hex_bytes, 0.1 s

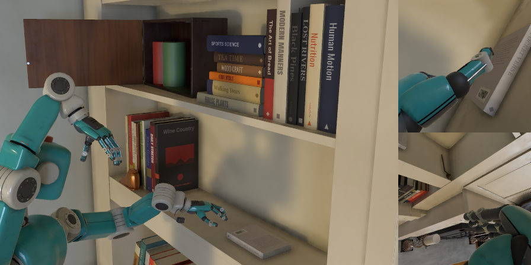R -202 260 901, 0 100 0, 98 0 -20, 63, tips 10 -8 81, 14 69 82, 3 70 83, -8 70 80, -19 69 68. L 41 531 1182, 46 88 10, -87 47 -17, 21, tips 60 -39 56, 14 -69 82, 3 -70 83, -8 -70 80, -19 -69 67. Camera 1916, 0 22 98, 100 0 0

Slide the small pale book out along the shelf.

7FA8057FF80080080000080080080080080080080080080080080080080080080082C78B85A8317EA7E7AA6800800800800800800800800800800800800800800800
